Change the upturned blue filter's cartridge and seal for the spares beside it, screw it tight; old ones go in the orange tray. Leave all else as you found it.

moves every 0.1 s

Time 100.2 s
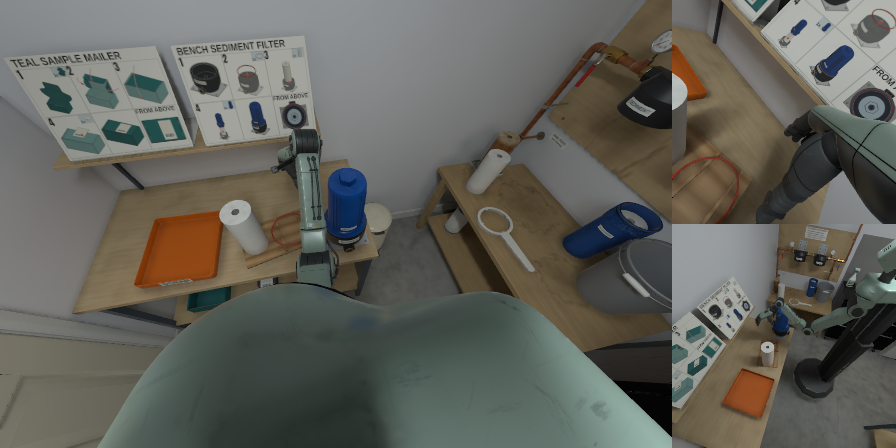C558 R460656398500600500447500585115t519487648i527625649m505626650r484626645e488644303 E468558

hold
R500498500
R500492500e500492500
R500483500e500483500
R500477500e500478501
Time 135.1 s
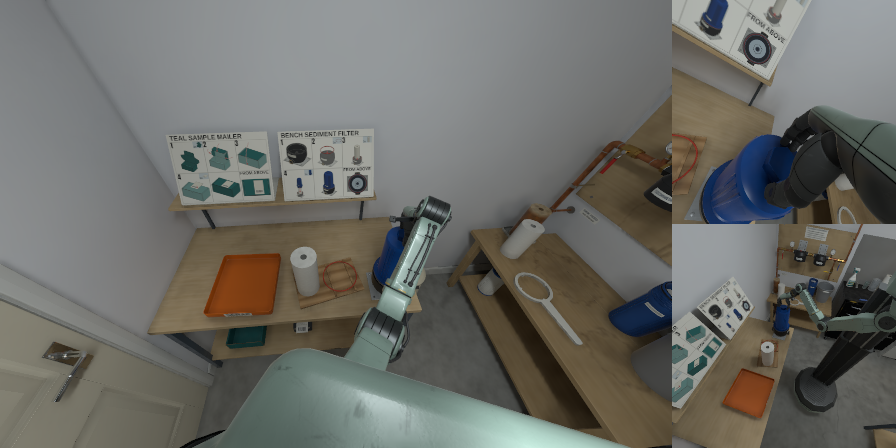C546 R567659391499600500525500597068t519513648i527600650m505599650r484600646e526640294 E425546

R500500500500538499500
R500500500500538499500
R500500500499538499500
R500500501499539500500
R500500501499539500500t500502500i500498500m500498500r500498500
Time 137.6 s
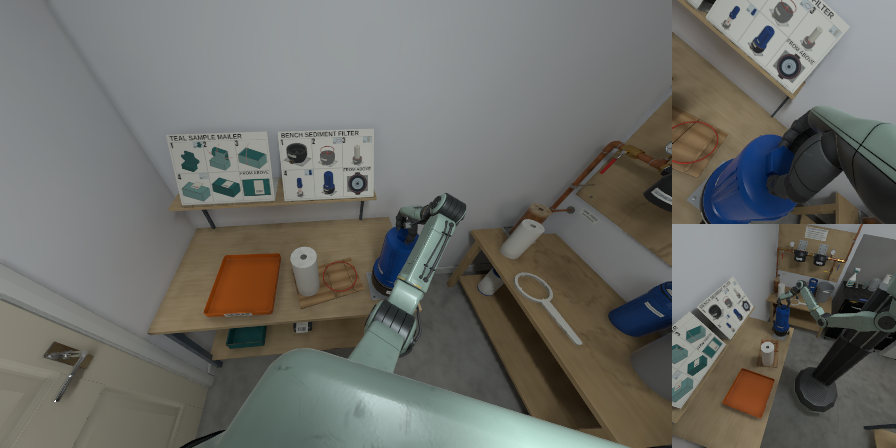C546 R566659391500600500475500597045t521524648i527589650m505588649r484584645e534632297 E425546

R502500502501475500500t499500500i500501500m500501500
R502500502500485500500t500499500r500501500
Ri500501500m500501500
Rt499500500i500501500m500502500r500502500
Rt499500500i500502500m500502500r500502500
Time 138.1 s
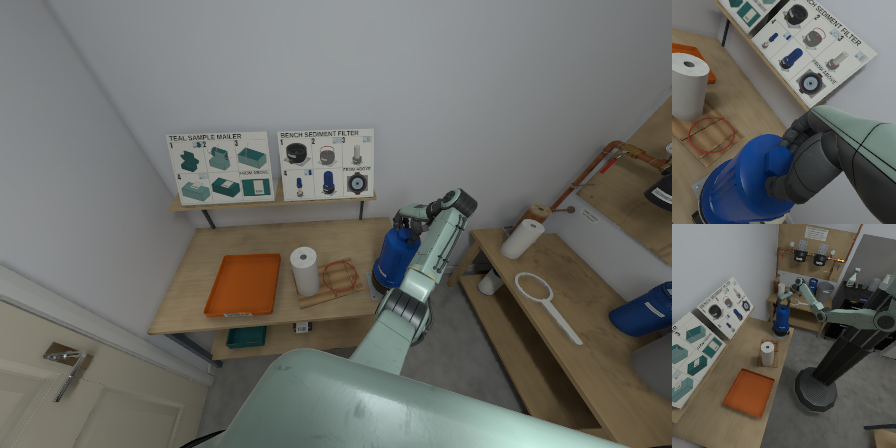C546 R567659391500600500452500588050t522521649i528590650m505590649r484585645e538626300 E425546

Rt498495500i499506500m500506500r500506500
Rt498491499i499511499m500508500r500513500
Rt498492500i500509500m500507500r500512500
Rt499496500i500505500
Ri500499500m500502500r500503500
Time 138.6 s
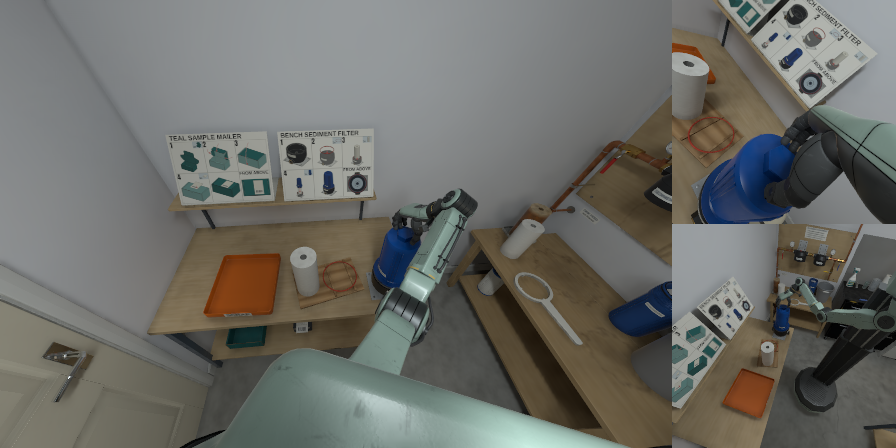C546 R567659391500600500452500588068t520512649i527601650m505598649r484599645e538626300 E425546

R500500500500501500500i500498500
R500500500500503500500
R500500500500509500500
R499500500500516500500
R499500499500525500500
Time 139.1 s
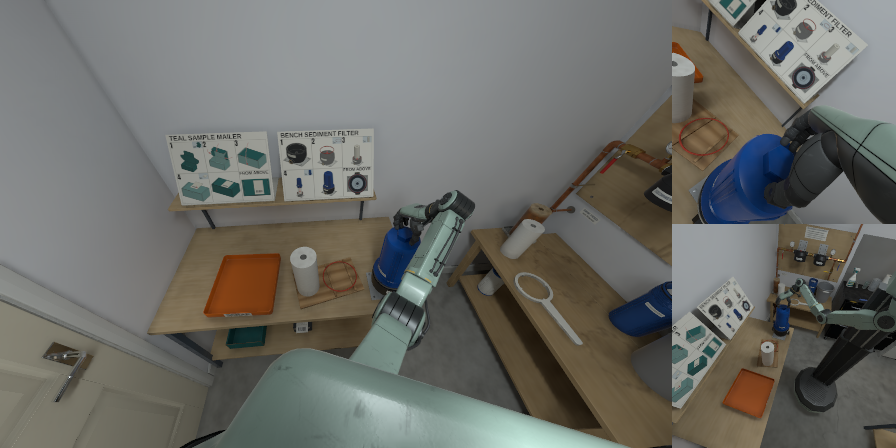C546 R567659391500600500465500593067t520513649i527599650m505599649r484600645e536629298 E425546

R499500499500533500500
R500500500500537500500
R500500500500538499500
R500500500500539499500
R499500500500539500500
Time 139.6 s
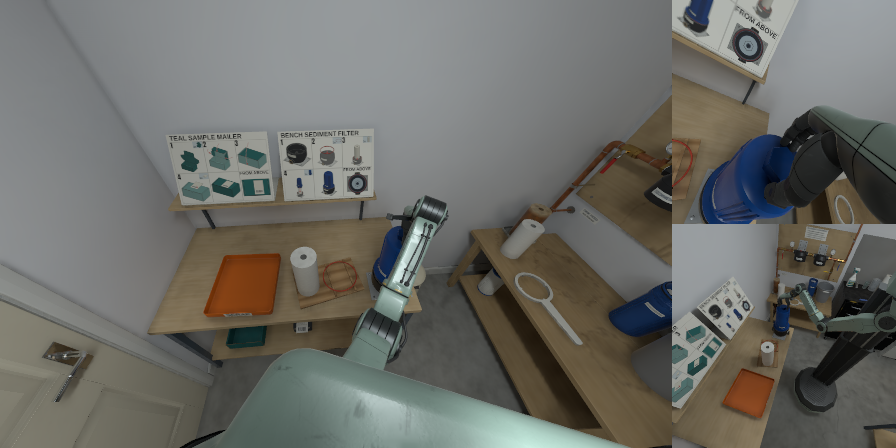C546 R567659391499600500533500594067t520513649i527599650m505599649r484600645e524640294 E425546

R499500500500538499500
R500500500499538499500
R500500501499539499500
R500500501499539499500
R499500500499539500500t500502500i500498500m500499500r500499500
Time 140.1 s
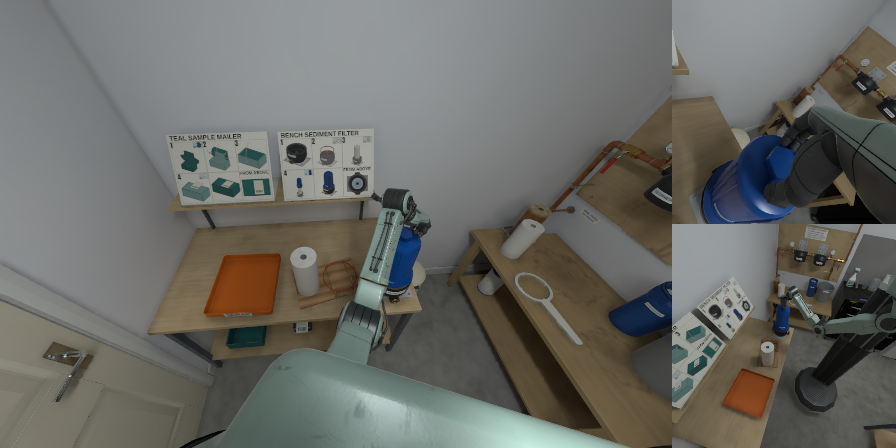C546 R567659391499600501588500547068t520513649i527599650m505599649r484600645e515639300 E425546

R500500500499539500500t500505500i500495500m500496500r500495500
R500500500499539499500t500509500i500492500m500492500r500492500
R499500500499536499500t500511500i500490500m500490500r500490500
R499500500499528500500t500502500i500498500m500500501r500495500
R500500500498517500500t501518497i500490499m500497499r500496500
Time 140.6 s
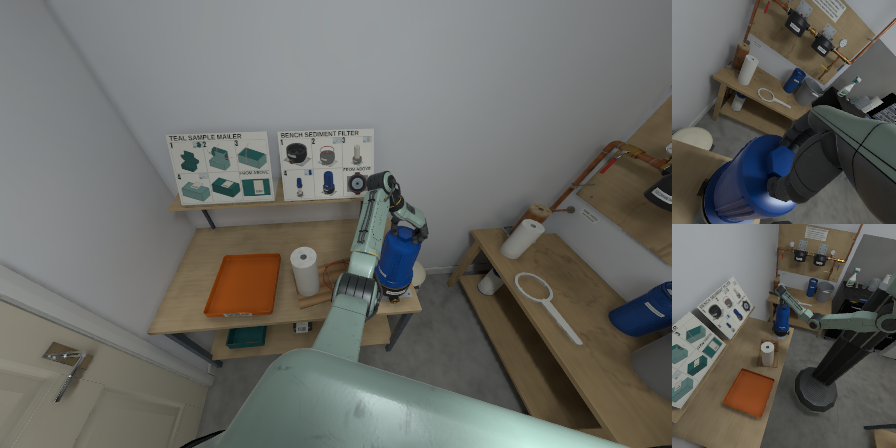C546 R567659391500600501598500482050t519522649i527590650m505591650r484590645e513625313 E425546

R500500499499500500500t503531492i500483497m500492498
R500500499500484500500t504539488i499478495m500488497
R501500499500471500500t503536489
R501500500500463500500t502539488i500475494m500486497r500497500
R501500500500460500500t502538488r500496500
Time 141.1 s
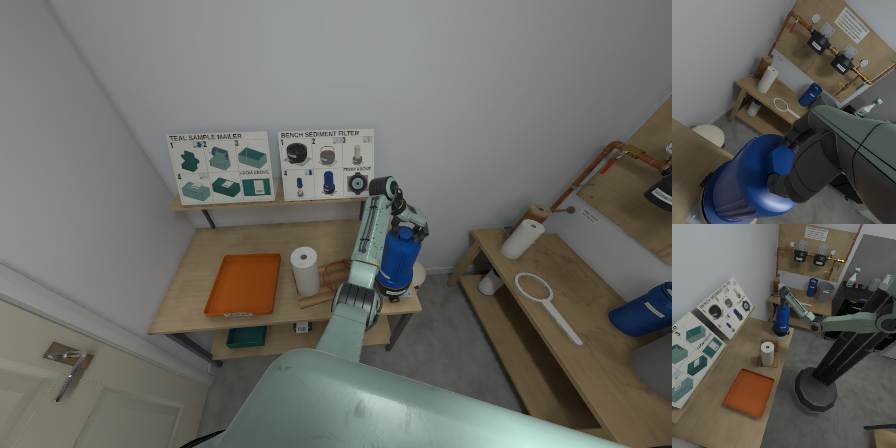C546 R567659392500600500599500515045t521526648i527589650m505590649r484587645e513633306 E425546

R502500500500459500500t501535489i500477494m501488497
R502500500500459500500t501532491i500480496m501490498
R502500500500460500500t500528493i500483497m501491498
R502500501500461501500t499524494i500485497m500492498
R502500501501460501500t499522495i500487497m500493498
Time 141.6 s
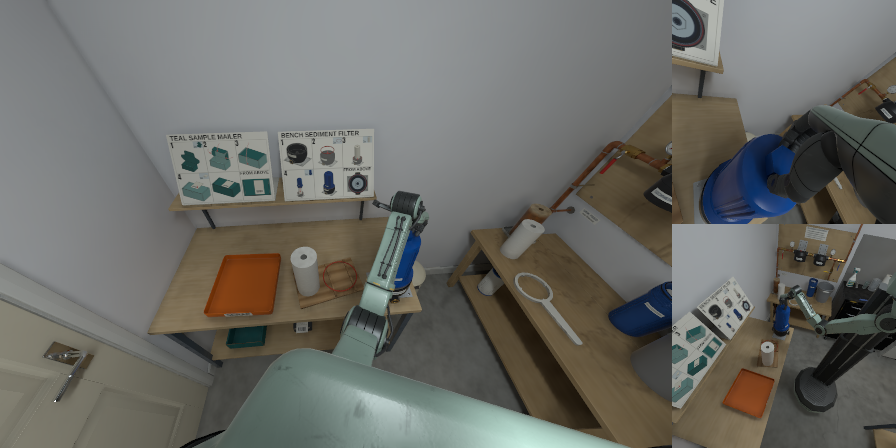C546 R567658392500600499562501579045t521524649i527588650m505590650r484584645e520641296 E425546

R502500501501460500500t498520496i500488498m500494499
R502500501501461500500t498519496i500490498m501495499
R502500501500461501500t498522495i500488498
R502500501500460501500t498524495m500494499
R502500501501460501500t499526494i500486497m500493498
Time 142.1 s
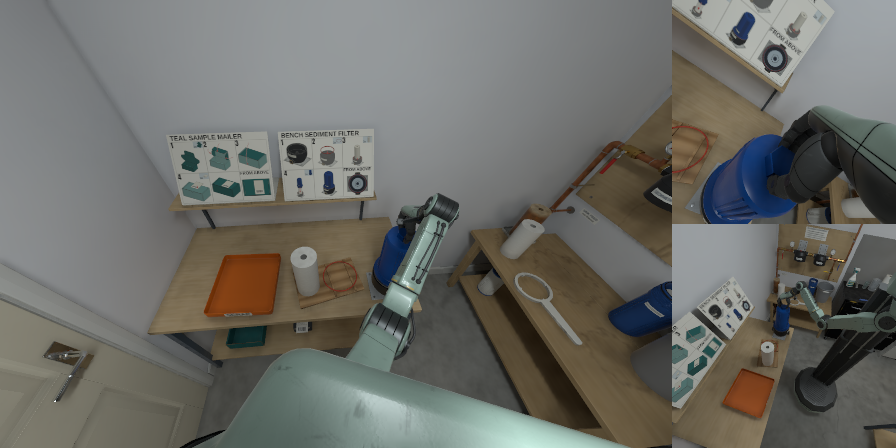C546 R566658391500600499491501600046t521523649i527588650m506589650r484584645e531635296 E425546

R502500501501465501500t499513498i500493499m500497499
R502500502501474500500t499500500i499500500m501500500
R502500502500484500500t500499500i500501500m500501500r500501500
Ri500501500
Rt499500500i500501500m500502500r500502500
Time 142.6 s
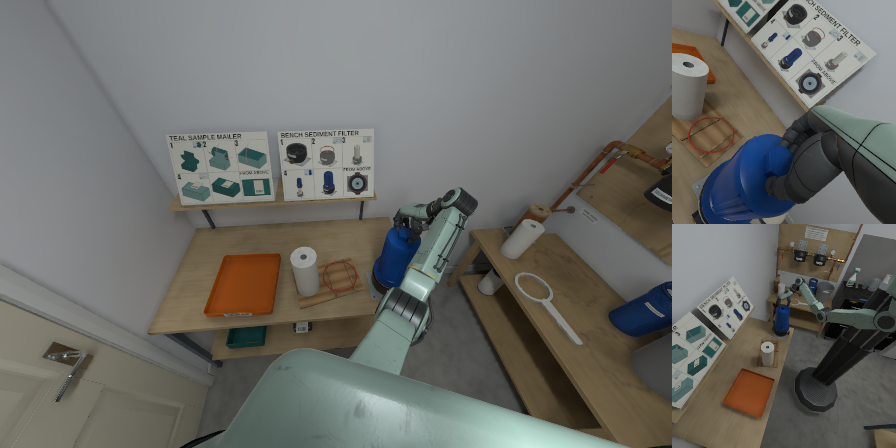C546 R567658391500600500452500588049t522521649i527589650m506590650r484585645e538625300 E425546

R500500500500502500500t499500500i500502500m500502500r500502500
R500500500500507500500t499496500i500506500m500505500r500506500
R500500500501513500500t498491499i500510500m500508500r500512500
R499500500500522500500r500512500
R499500500500532500500t499495500i500504500
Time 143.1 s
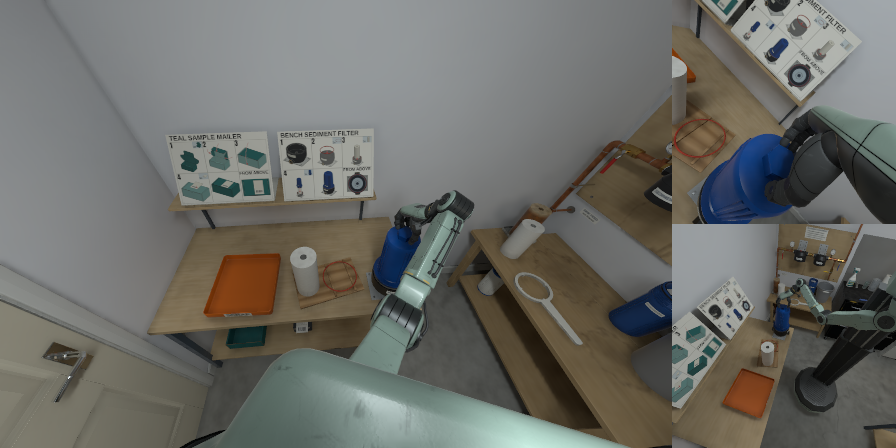C546 R567658391500600500471500596066t520513648i527599650m506598650r484596645e535631297 E425546

R499500500500538500500m499501500
R499500500500539500500t500501500
R500500500500539499500t500501500
R500500500500539499500
R500501500499539499500
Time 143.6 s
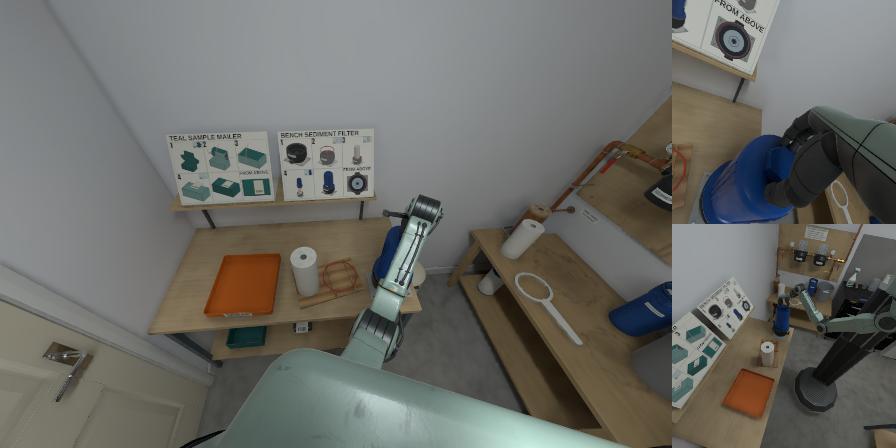C546 R567658391499600501544500590067t519513648i527599650m505599650r484599645e523641294 E425546

R500501500499540499500
R499500500499540499500
R499500500499539500500
R500500501499539500500t500504500i500496500m500497500r500496500
R501501500499540499500t500507500i500493500m500493500r500493500
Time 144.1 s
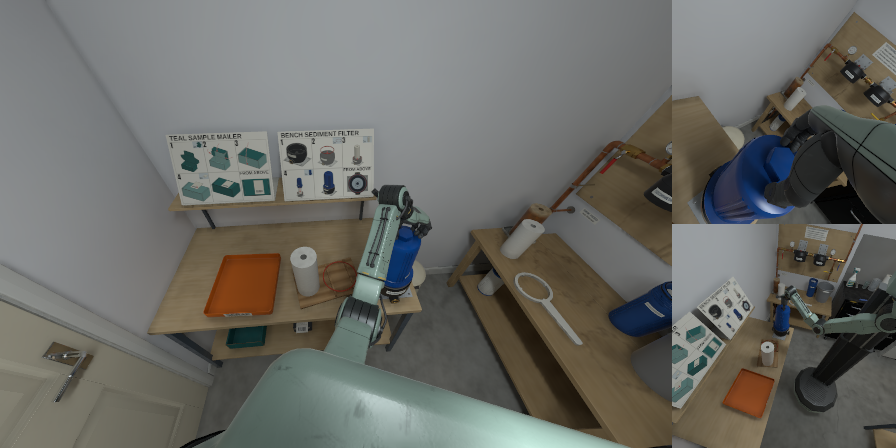C546 R567658392499600501594501535066t519514649i527598650m505599650r484599645e515636302 E425546

R500501500499538499500t500510500i500490500m500490500r500490500
R499500500499530500500t500501500i500498500m500498500r500495500
R499500500499520500500t501511499i499494500m500498500r500496500
R500500499499503500500t502527494i499485497m500494498r500497500
R500500499499487500500t504541488i499477495m501488497r500497500
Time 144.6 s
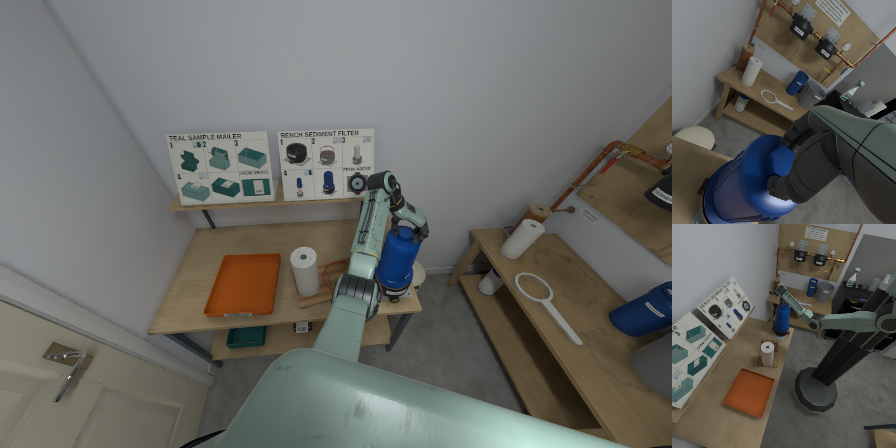C546 R567658391500600501600500492047t520524648i527590650m505591649r484589645e513627311 E425546

R501500499499473500500t503538488i500478494
R501500499500463500500t502539487i500475494m501487497r500497500
R501500499500459500500r500497500
R502500500500459500500t501537488i500476494m500488497
R502500500500459500500t500533490i500479495m500489497
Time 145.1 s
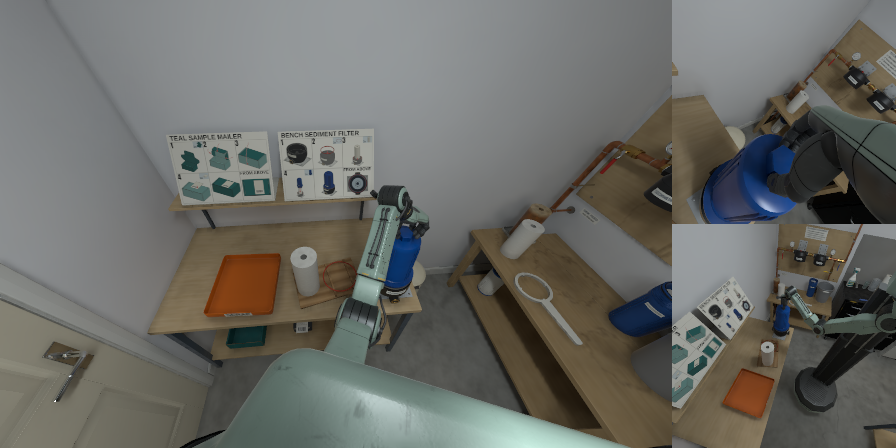C546 R566658392500600500585500553044t521526648i527589650m505590649r484585645e516639300 E425546

R502500500500460500500t500529492i500482496m500491498
R503500501500460501500t499525494i500484497m500492498
R503500501501460501500t498521495i500486498m500493499
R503500501501460500500t498520496i500488498m501494499
R502500501501460500500t497519496i500489498m501495499
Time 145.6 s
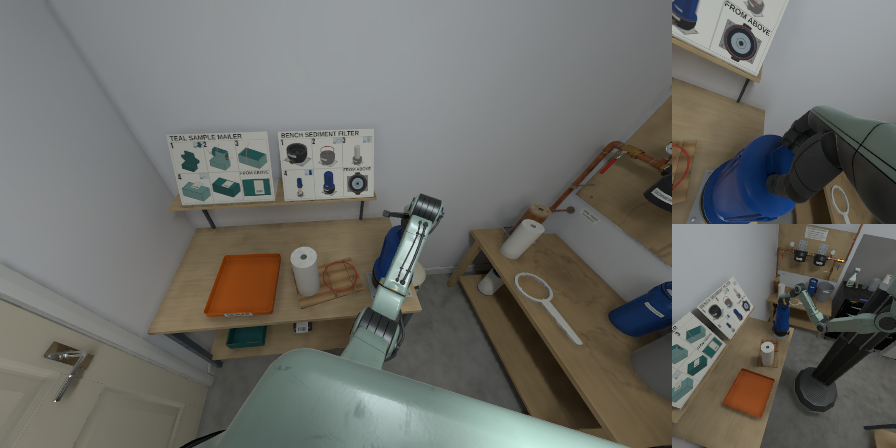C546 R566658392500600499525500597045t522524649i527588650m505589650r484584645e526639295 E425546

R503500501500461501500t497519496
R503500501500461501500t497522495i500488498
R503500501501463500500t498514497i500492499m500497499
R502500502501471500500t499503500i500498500m500499500
R502500502501480501500t500499500i500501500m500501500
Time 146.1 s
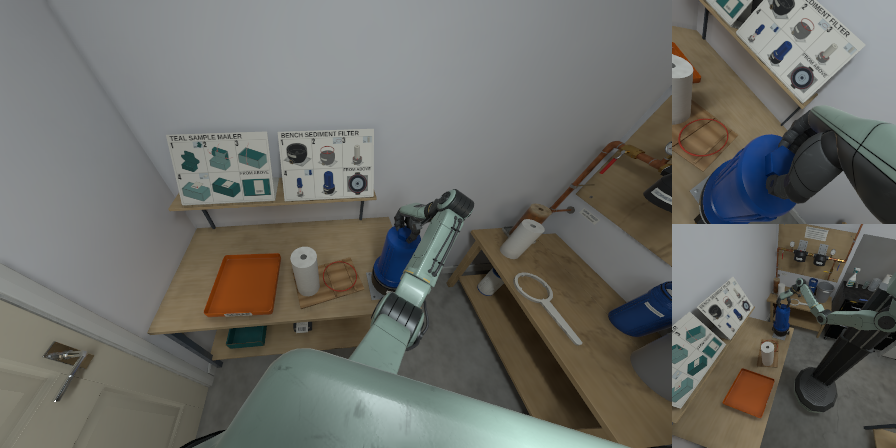C546 R566657391500600500459501591047t522523649i527589650m506589650r484584645e537628300 E425546

R502500502501490501500r500501500
Rt499500500i500501500m500502500r500502500
Rt498500500i500501500m500502500
Rt498497500i500504500m500504500r500504500
Rt497493500i500507500m500507500r500510500
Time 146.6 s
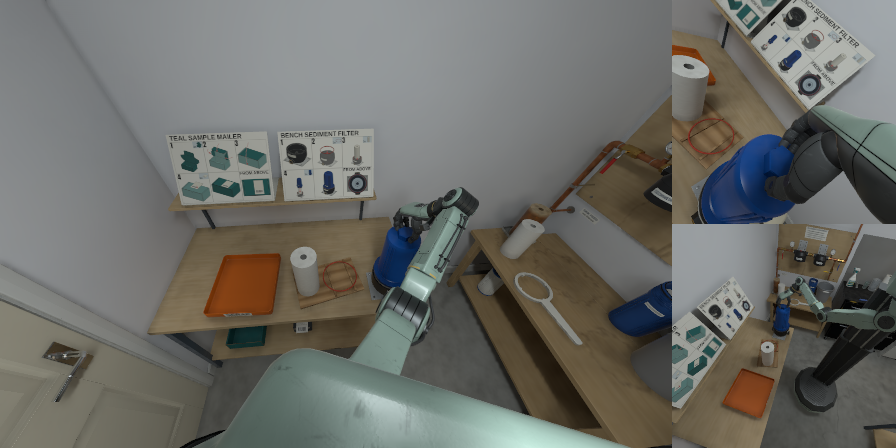C546 R567657391499600500452500588052t522520649i527591650m506592650r484587645e539625300 E425546

Rt497490499i500508500m500508500r500513500
Rt497491499m500505500
hold
Rt499500500
R500500500500501499500t500503501
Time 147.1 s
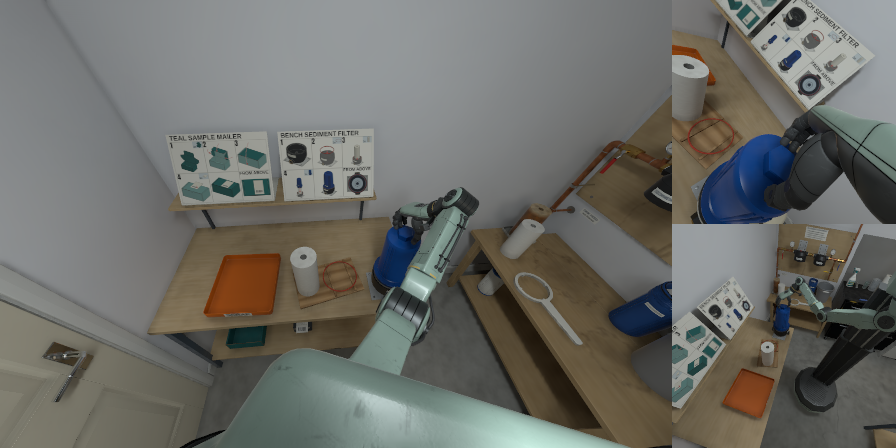C546 R567657391499600500452499587070t519510648i527599650m506599650r484600645e539625300 E425546

R500500500500503499500
R500500500500509500500
R499500500500517500500
R499500499500526500500
R499500499500533500500t501500500
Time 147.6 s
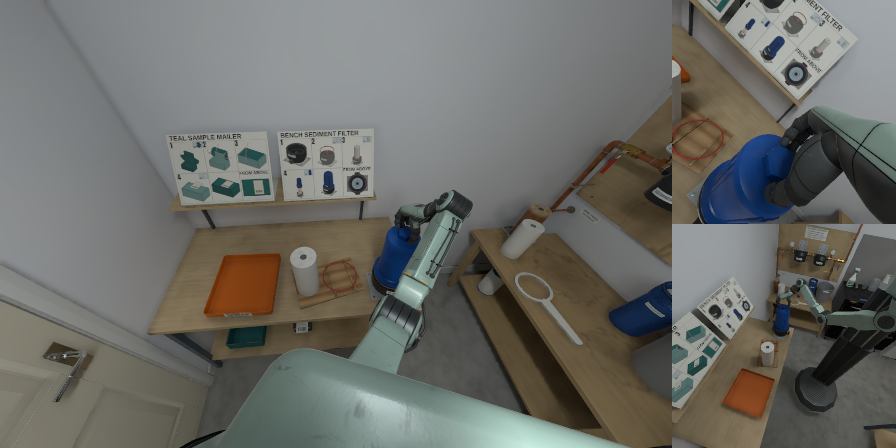C546 R567657391500600500476500597067t519513649i527599650m506599650r484600645e534632297 E425546

R499500500500538500500
R499501500500539500500
R500501500500539499500
R500500500500539499500
R499500500499539500500
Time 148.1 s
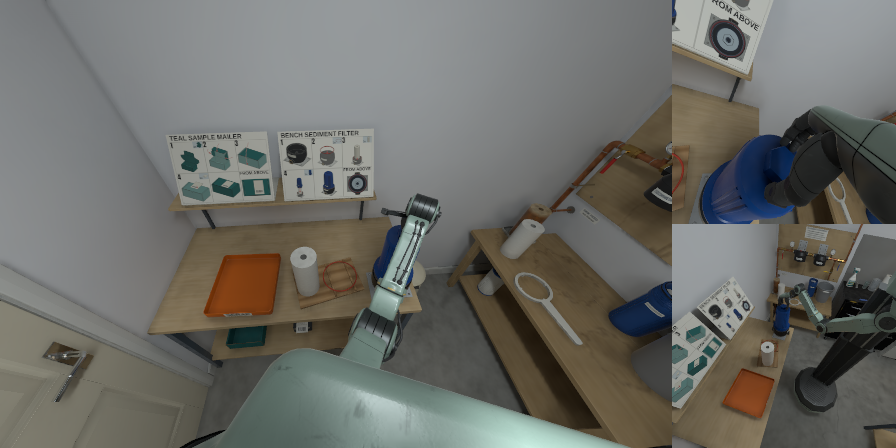C546 R567658391499600501548500588067t519513649i527599650m506599650r484600645e522641295 E425546

R499501501499539500500
R500501501499539499500
R500501500499539499500m499500500
R500501500499539499500t500502500i500498500m499498500r500498500
R500501500499539499500t500505500i500494500m500494500r500494500
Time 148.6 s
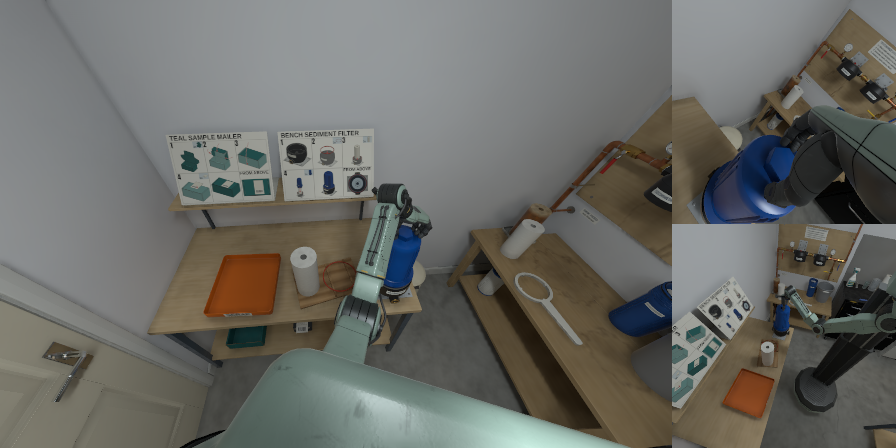C546 R567658392499600501595500532066t520513649i527599650m505599649r484599645e514636303 E425546

R500500500499539500500t500509500i500491500m500491500r500491500
R500500500499534500500t500511500i500490500m500490500r500489500
R499500500498525500500t500509500i500495500m500495500r500495500
R499500499499510500500t500503500i500496500m500500501r500496500
R499501499499493500500t502507499i499495499m500497499r500496500
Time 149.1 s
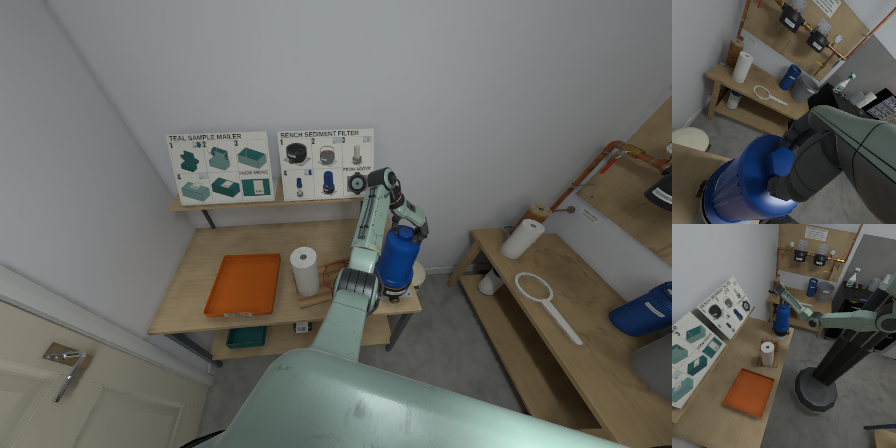C546 R567657391500600501598500481048t518522649i528589650m505591650r484588645e513624313 E425546

R499501499499478500500t503522495i499486497m500492498
R500500499500467500500t503537489i499478495m500488497
R500500500500462500500t501537488i500476494m500489497
R501500500500460500500t500536489i500475494m501488497r500499500
R501500500500459500500t499532491i501477495r500497500
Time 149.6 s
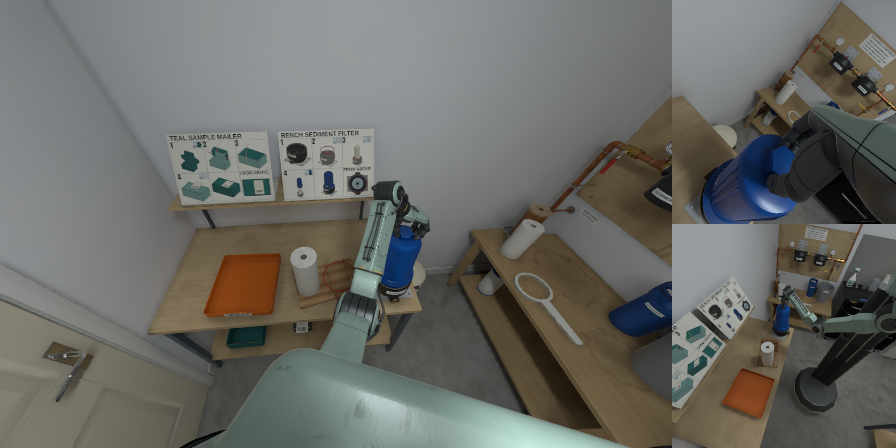C546 R567657392500600500592500539044t521525649i526589650m505588650r484584645e515637302 E425546

R501500500500459500500t498527493i501481496m501490498
R501500500500459501500t498522495i500484497m500492498
R502500500501460501500t498517497i500487498m500494499
R502500500501461501500t497513498i500490499m500495499
R502500500500461500500t497511498i500492499m500496499
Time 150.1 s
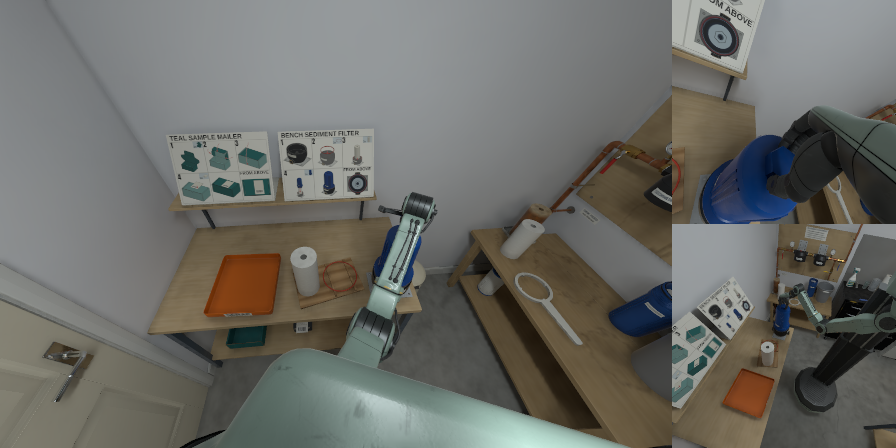C546 R567657392500600500540500592046t520523649i527588650m505588650r484582645e523640295 E425546

R502501500500460500500t497510498i500493499m500497499
R502501500500460501500t496509498i500494499
R502501500500460501500t496511498
R503500500500463501500t498508499i500496500m500498500
R503500500500471501500t500502500i500499500m500499500
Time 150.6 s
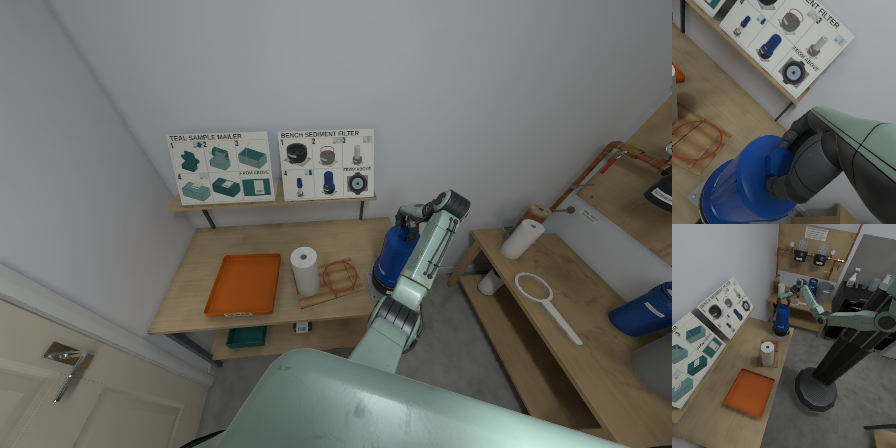C546 R566657392500600500468500595047t520522649i528587650m505588650r484581645e536630299 E425546

R503500501501481500500t500499500i500501500m500501500
R502501501500491500500r500501500
R501501500500498500500t499500500i500501500m500502500r500502500
R500501499500502500500t499500500i500501500m500502500
R500501500500505500500t499497500i500504500m500504500r500504500
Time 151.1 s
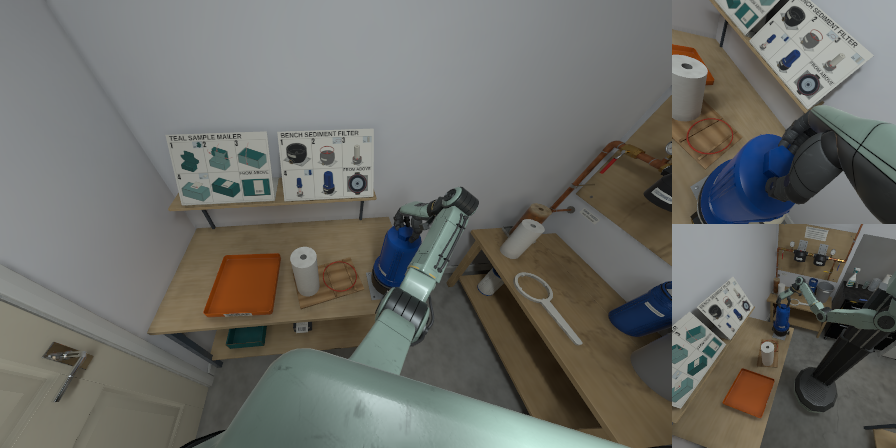C546 R567657391500600500453500588050t521520649i528590650m505589650r484583645e538626300 E425546

R500500500500511500500t499493500i499509500m500507500r500510500
R500501500500519500500t499490499i499512499m500509500r500515500
R500501500500529500500t499491499i499511499r500513500
R499500500500537500500i500507499r500507500
R499500500500539500500t500501500i501500500
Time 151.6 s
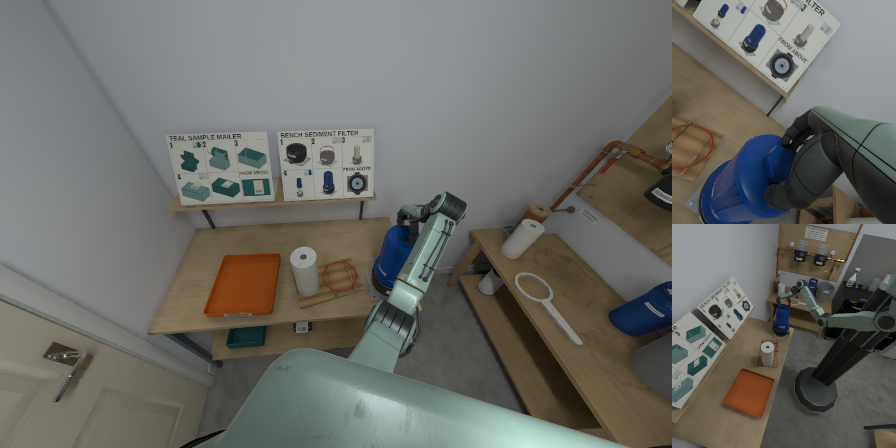C546 R567657392499600500496500600073t519509648i527603649m505599650r484599645e531635296 E425546

R499500500499539499500t500503500i500496500
R500500500499539499500i500496501
R500501500500539499500t500502500
R500501500500539499500i500499500
R500500500499539500500i500499500
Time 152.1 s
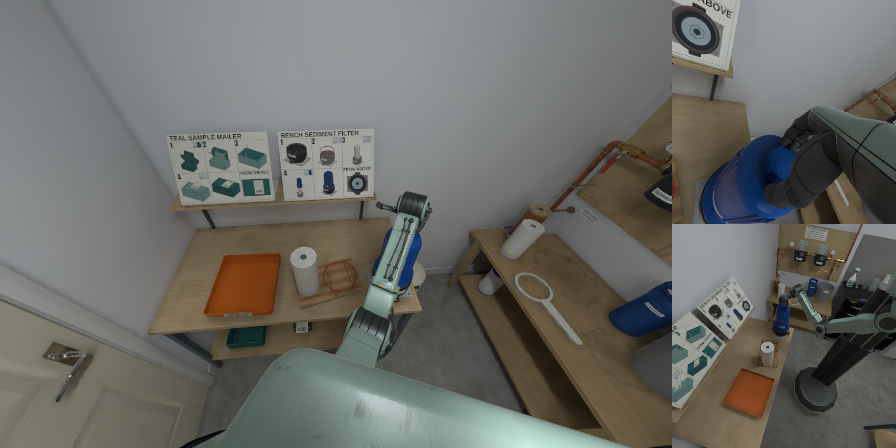C546 R567657391499600501565500576068t519512648i527600650m506599650r484599645e519640296 E425546

R500500500499540500500t500502500m499499500r500499500
R500501500499540499500t500505500i500496500m500496500r500495500
R500501500499540499500t500508500i500493500m500492500r500492500
R500500500499536499500t500510500i500490500m500490500r500490500
R499500500499527500500t500500501i500498500m500498500r500496500
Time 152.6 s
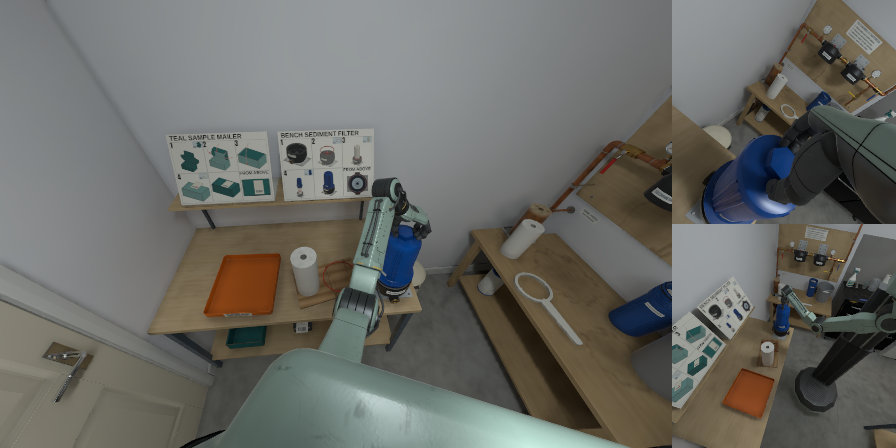C546 R567657391500600501599500513053t519520648i527593650m505592650r484592645e513632307 E425546

R500500500499516500500t501510499i500494499m500499499r500497500
R500500499499506500500t502525495i499486498m500496499
Rt504541488i499478495m500490497
Ri499478495m500491498
Rt503539488i500473494m500488498r500498500
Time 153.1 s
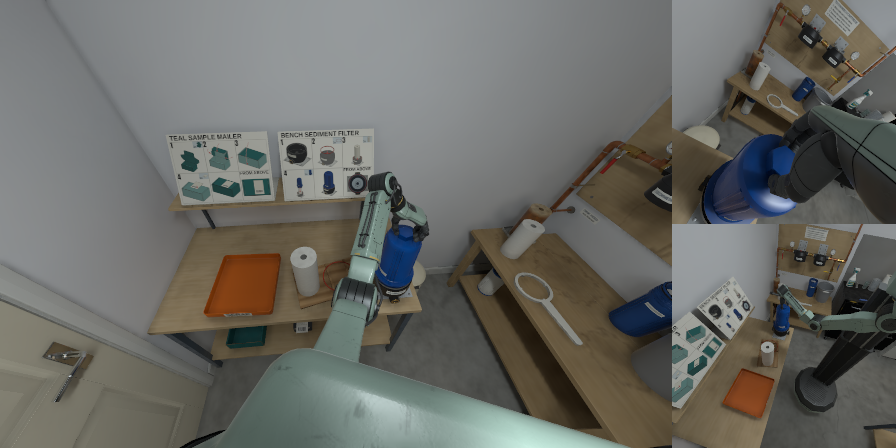C546 R567657391500600500600500499045t520526648i527591650m505589649r484589645e513629310 E425546

Rr500496500
R501498499r500496500
R501496499t503539487
R501494500500496500500
R501494499500489500500
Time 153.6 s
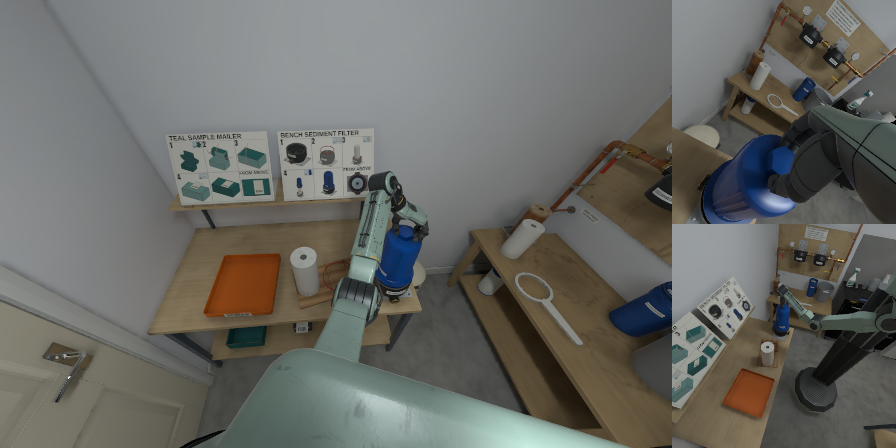C546 R567657391500600500600500501045t520525648i528590650m505588650r484585645e513629309 E425546

R501494499501478500500
R501494499501467500500
R501494499501460500500
R501494500501459500500
R502494500501459500500
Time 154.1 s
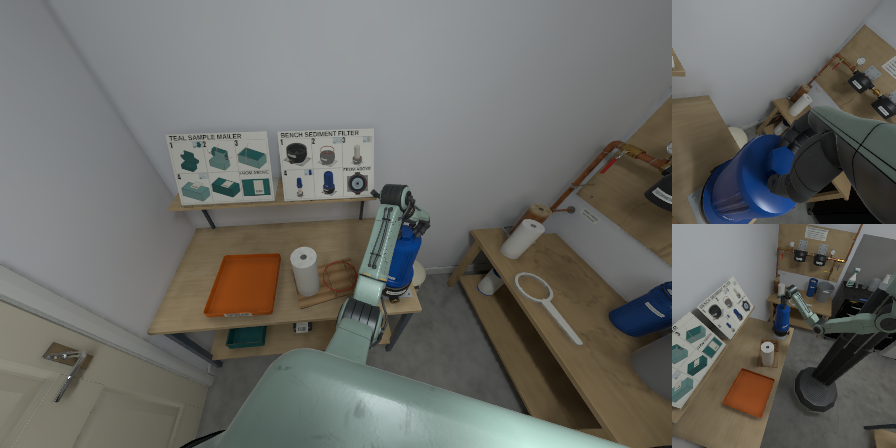C546 R566656391500600499582500557045t520525649i528590650m505588650r484585645e516639299 E425546

R502494500501458500500
R502494500501459501500
R502494500501460501500
R502494501501464500500
R502494501501473500500
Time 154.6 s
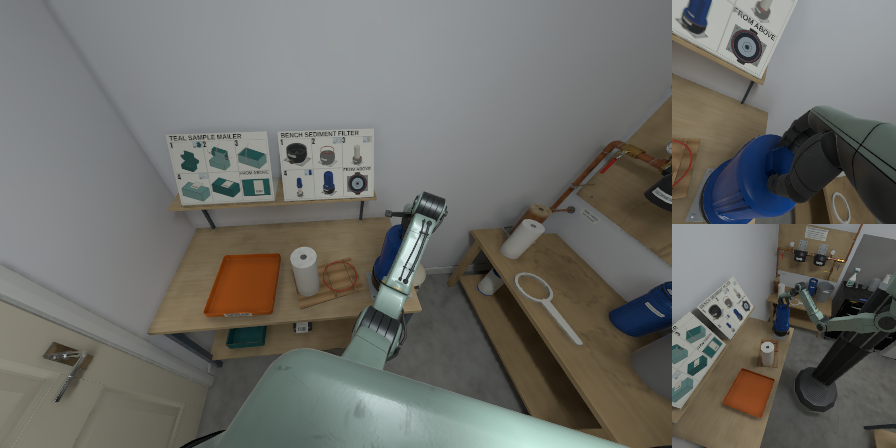C546 R566656391501600499521501598045t520525649i528590650m505588650r484585645e526638295 E425546

R501493500501483501500
R500489500501492501500
R500487500
hold
R499490499
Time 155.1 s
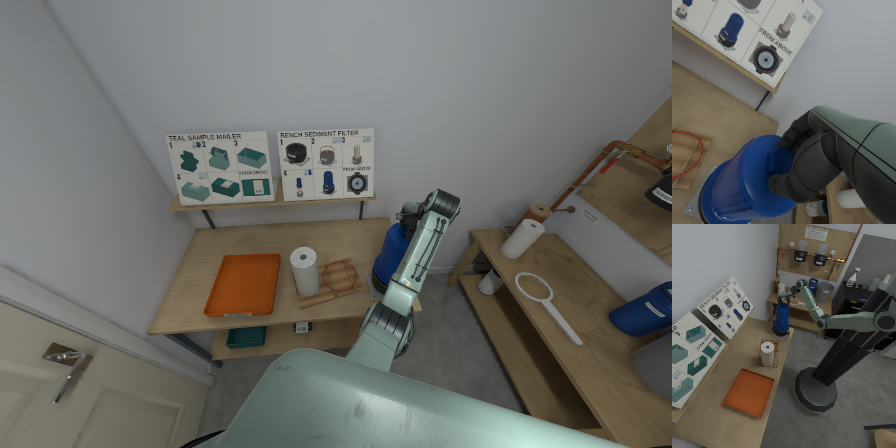C546 R567654391500600500505500600045t519525648i528590650m505588650r484585645e530636295 E425546

hold
hold
R500496499
hold
R500494498
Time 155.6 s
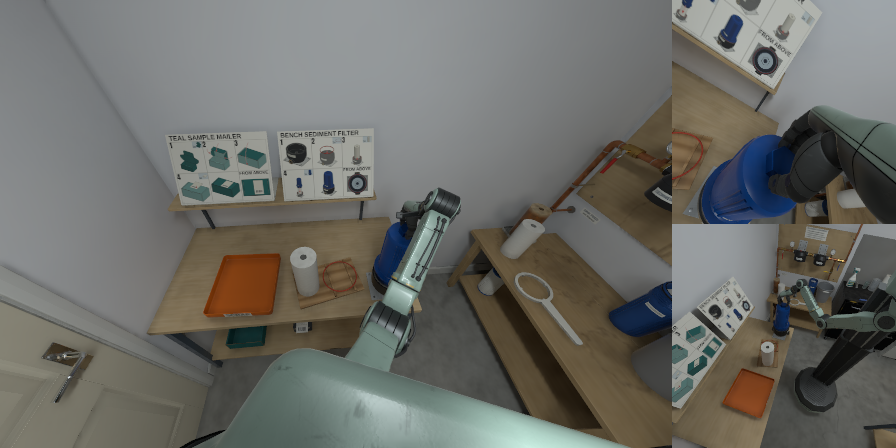C546 R567653391500600500505500600045t519525648i528590650m505588650r484585645e530635296 E425546

R499494498
Rm501488496
hold
hold
R500485498
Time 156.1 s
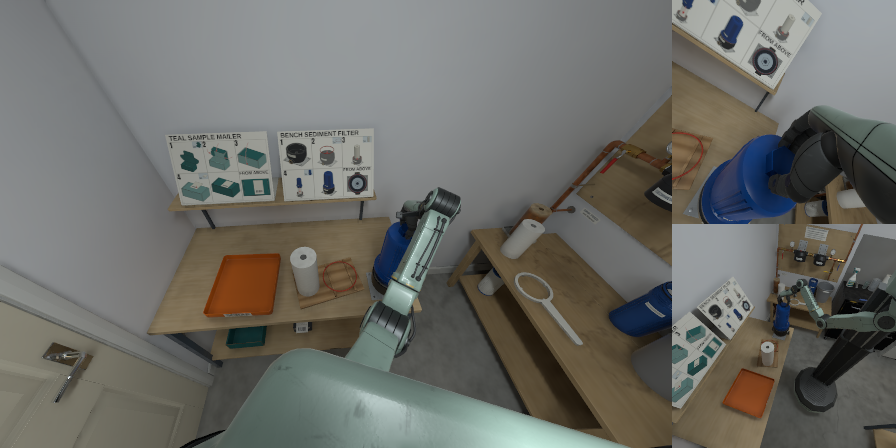C546 R567653391500600500505500600045t519525648i528590650m506588650r484585645e530635296 E425546

R500473498
R500459499
R499451499
R499444499500501500500
R499443499
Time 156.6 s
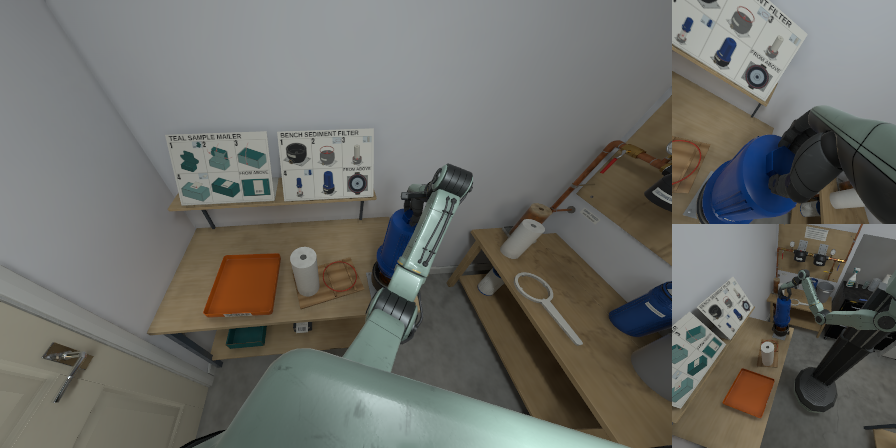C546 R567632391500600500506500600045t518525648i528590650m506589650r484585645e533627302 E425546

R500443499
R500444498t506539487i498474493
R500445498
R499450499
R498459499
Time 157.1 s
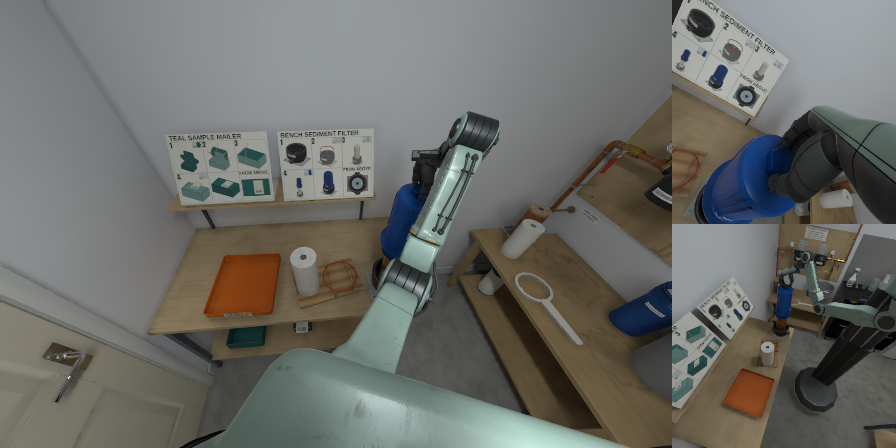C546 R567604391500600500506500600045t519525649i527590650m506588650r484585645e539609310 E425546

R495467500
R489473504500499500500
R482477508
R475482511500498500500
R470485513501497500500
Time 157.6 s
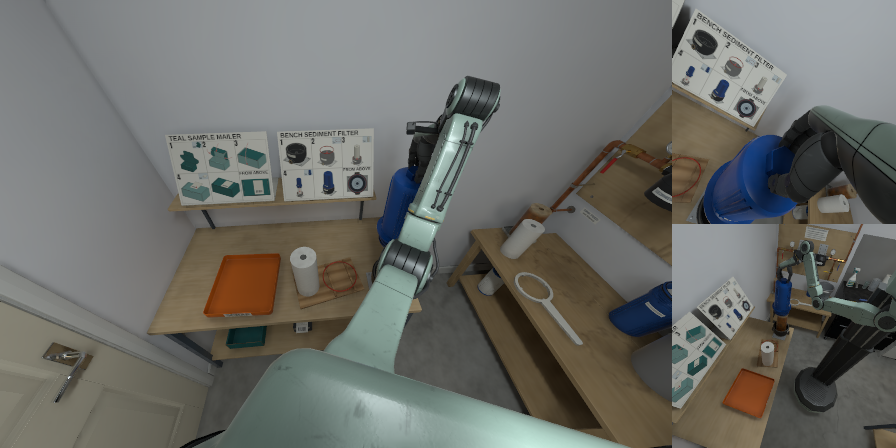C546 R559592395500600500504500600045t519525649i527590650m506588650r484585645e536600316 E425546

R463489515
R457492518500498500500
R453495519500497500500
R451498518
R450501516501498500500
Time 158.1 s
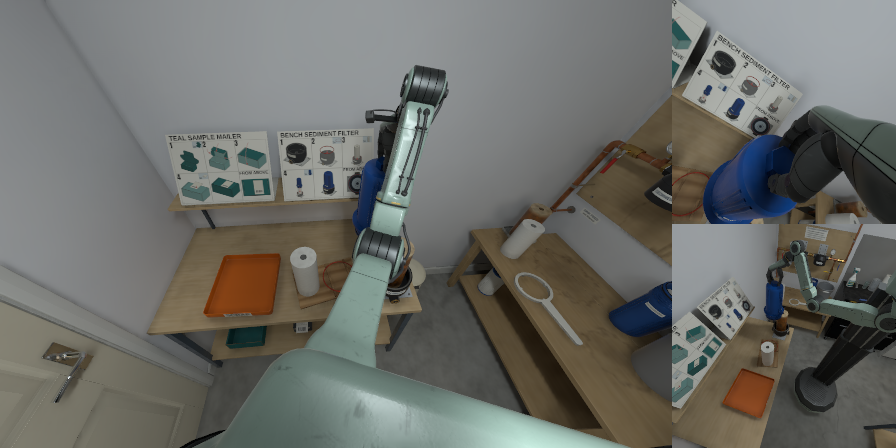C546 R536591405500600500500500600045t520525649i527590650m506588650r484585645e523599323 E425546

R450503514501498500500
R451504512500498500500
R450505510500498500500
R449505507501498500500
R448503505501498500500
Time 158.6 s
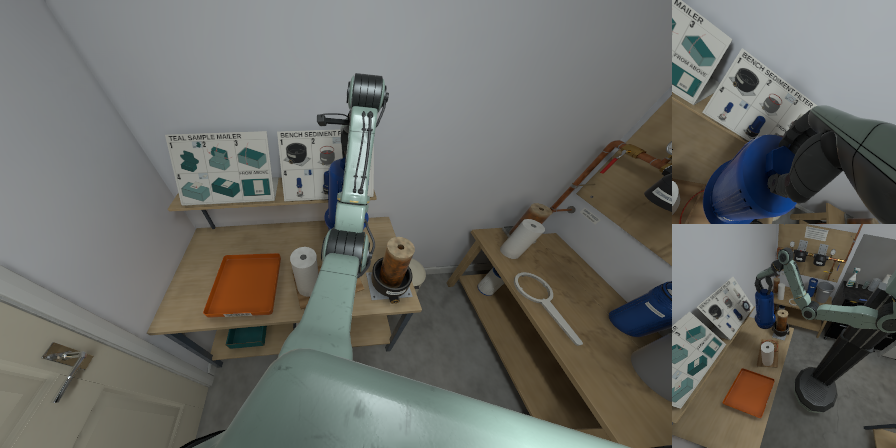C546 R508595412500600500496500600045t520525649i527590650m506588650r484585645e505603326 E425546

R448500503500498500500
R447498502500498500500
R447496501
R448495501500498500500
R448495501
